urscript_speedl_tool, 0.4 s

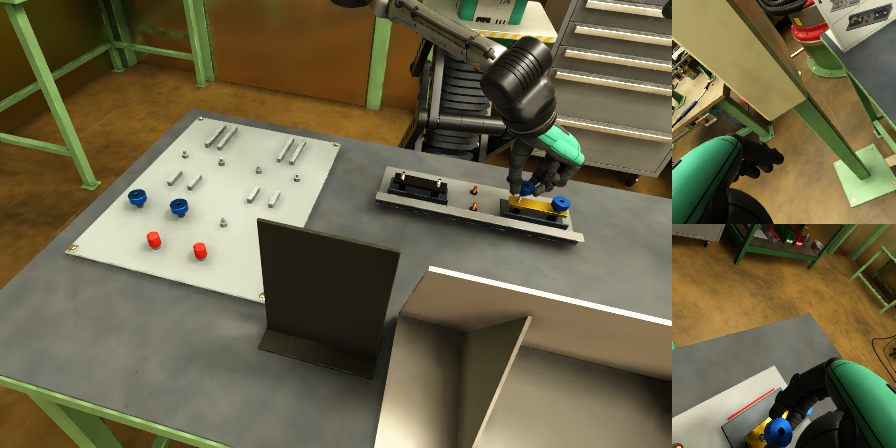R 320 400 521, 0 100 0, 97 0 23, 18, tips 15 31 124, 24 64 125, 6 62 125, -10 43 56, -22 42 51. L 809 227 629, 0 100 0, 10 0 100, 96, tips 15 12 123, 21 -106 124, 4 -106 125, -13 -107 122, -28 -104 102. Base. Camera 457, 4 69 72, 100 -6 0

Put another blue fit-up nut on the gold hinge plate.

speedl(in_tool([0.001, 0.000, 0.024, 0.00, 0.00, 0.00]), a=5) # right
rq_move(249) # right
set_thumb([0.000, 0.004, -0.001]) # right
set_index([0.000, 0.000, 0.000]) # right
set_middle([0.000, 0.000, 0.000]) # right
set_ring([0.000, 0.000, 0.000]) # right
set_little([0.000, 0.000, 0.000]) # right
speedl(in_tool([0.000, 0.000, 0.000, 0.00, 0.00, 0.00]), a=5) # left
rq_move(0) # left
set_thumb([0.000, 0.000, 0.000]) # left
set_index([0.000, 0.000, 0.000]) # left
set_middle([0.000, 0.000, 0.000]) # left
set_ring([0.000, 0.000, 0.000]) # left
set_little([0.000, 0.000, 0.000]) # left
set_base([0.000, 0.000, 0.000])
